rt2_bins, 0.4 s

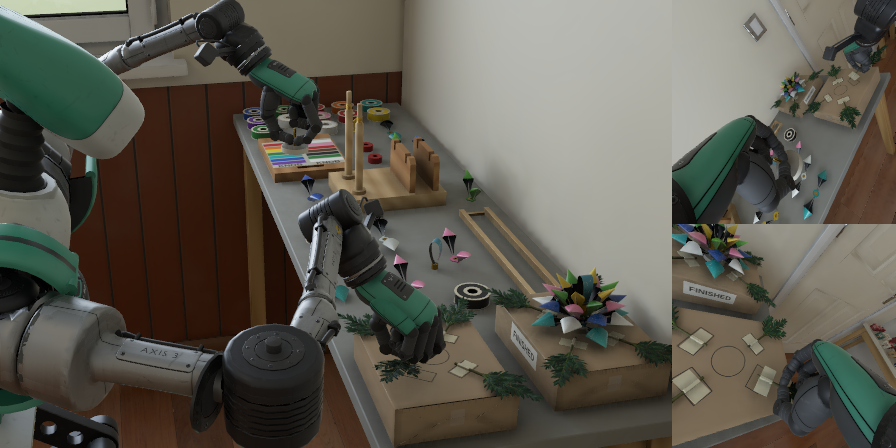R 555 -103 94, 0 0 -100, 81 -59 0, 0, tips 18 38 107, 20 51 108, 7 45 64, -10 42 58, -22 41 52. L 477 256 274, 10 -3 -99, -85 51 -10, 0, tips 18 -38 106, 19 -52 108, 7 -44 65, -10 -42 58, -22 -41 53. Base. Camera 234 -1103 774, 20 89 -42, 98 -22 0

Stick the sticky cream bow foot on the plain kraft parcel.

0 128 128 128 128 128 128 255 128 128 128 128 128 128 128 128 128 128 128 128 128 128 128 128 128 128 128 128 128 255 128 128 128 128 128 128 128 128 128 128 128 129 128 128 128 128 128 128
